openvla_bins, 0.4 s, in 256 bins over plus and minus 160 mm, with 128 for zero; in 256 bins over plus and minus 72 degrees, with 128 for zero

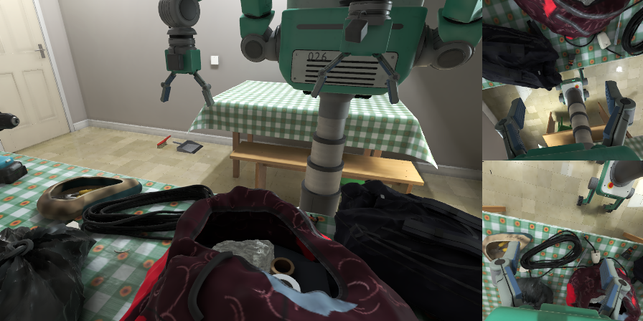R -144 -152 703, 0 90 43, 94 15 -30, 116. L 209 -114 498, -1 90 43, -94 -15 30, 116. Base. Camera 421, 1 -90 -43

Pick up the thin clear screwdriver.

146 166 98 135 133 127 171 117 138 137 134 120 144 168 128 128 128
